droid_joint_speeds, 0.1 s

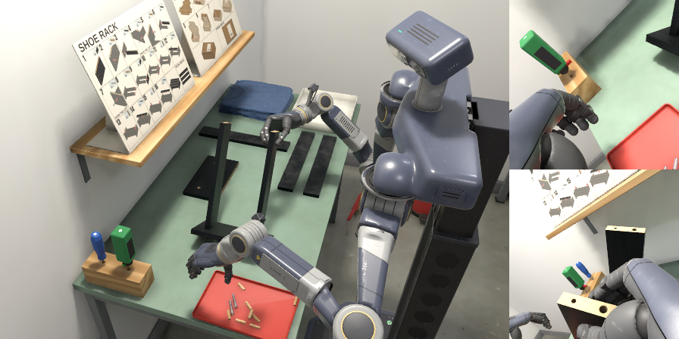R joints 64 22 -50 119 80 -72 37, 430 -88 320, -4 96 -27, 100 6 7, 11, tips 16 31 125, 21 58 125, 4 57 125, -13 56 123, -28 56 109. L joints 84 72 -92 109 61 -58 17, 468 319 155, 1 0 -100, -98 18 0, 67, tips 16 -6 124, 21 -88 126, 4 -87 125, -13 -88 122, -27 -86 110. Torso joints 607. Base. Camera 138 1000 1093, 24 -75 -62, -95 -31 0

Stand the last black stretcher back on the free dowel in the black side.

[-0.03, 0.01, -0.01, 0.00, -0.03, 0.02, 0.04, 1.00, 0.000, 0.000, 0.000, 0.000, 0.000, 0.000, 0.000, 0.000, 0.000, 0.000, 0.000, 0.000, 0.000, 0.000, 0.000, 0.01, 0.00, -0.01, 0.00, 0.00, 0.00, -0.01, 0.30, 0.000, 0.000, 0.000, 0.000, 0.000, 0.000, 0.000, 0.000, 0.000, 0.000, 0.000, 0.000, 0.000, 0.000, 0.000, 0.000, 0.000, 0.000, 0.00]
